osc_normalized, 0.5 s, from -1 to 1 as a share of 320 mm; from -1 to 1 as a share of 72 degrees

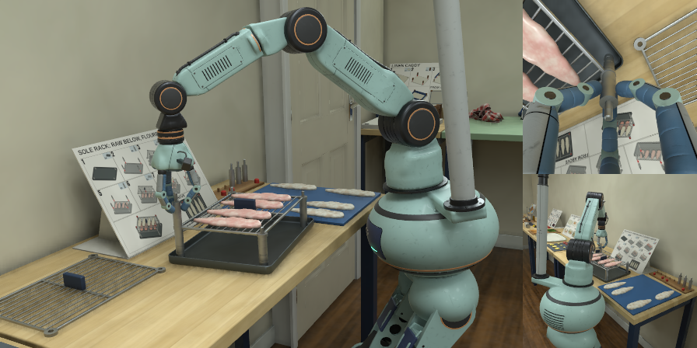R 567 174 138, 1 -1 -100, 100 -4 1, 18, tips 0 -19 146, 15 8 145, -14 8 145. Base. Camera 388 1421 495, -2 -97 -23, -100 3 -4

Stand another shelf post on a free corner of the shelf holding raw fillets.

[0.000, 0.000, 0.000, 0.000, 0.000, 0.000, 0.53, 0.000, -0.017, 0.002, 0.018, 0.011, 0.004, -0.017, 0.010, 0.002, 0.000, 0.000, 0.000]
